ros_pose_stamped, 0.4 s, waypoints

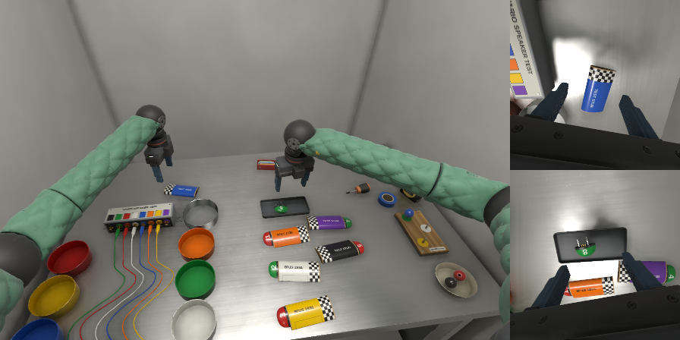R 738 -359 122, 9 0 -100, -5 -100 0, 80. L 958 29 111, -1 1 -100, 89 -45 -2, 78. Camera 147 -32 769, 71 -24 -66, -32 -95 0
right_pose: {position: {x: 0.7383, y: -0.3589, z: 0.1225}, orientation: {x: 0.999, y: -0.027, z: 0.045, w: 0.001}}
right_gripper: {position: 0.0801}
left_pose: {position: {x: 0.9582, y: 0.0289, z: 0.1111}, orientation: {x: -0.852, y: -0.524, z: 0.003, w: 0.007}}
left_gripper: {position: 0.0777}

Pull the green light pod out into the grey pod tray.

finished: true
